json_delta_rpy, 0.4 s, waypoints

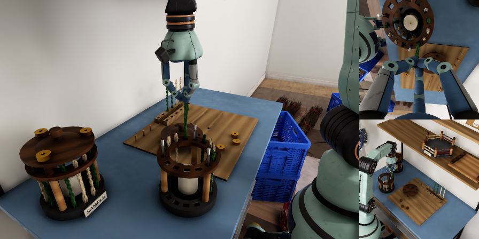R 343 128 1064, -3 -2 -100, 92 -40 -2, 1, tips 0 -9 147, 2 3 144, -11 6 147. Base. Camera 103 558 1258, 44 -77 -47, -87 -50 0

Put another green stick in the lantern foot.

{"arm": {"position": {"x": 1.7, "y": 2.7, "z": -51.1}, "rotation": {"roll": -1.1, "pitch": 1.1, "yaw": 0.0}, "grip": 0.00, "thumb": {"thumb_x": 1.0, "thumb_y": 6.0, "thumb_z": -2.6}, "index": {"index_x": -1.0, "index_y": -1.0, "index_z": -1.0}, "middle": {"middle_x": 6.9, "middle_y": -9.3, "middle_z": -4.7}}}
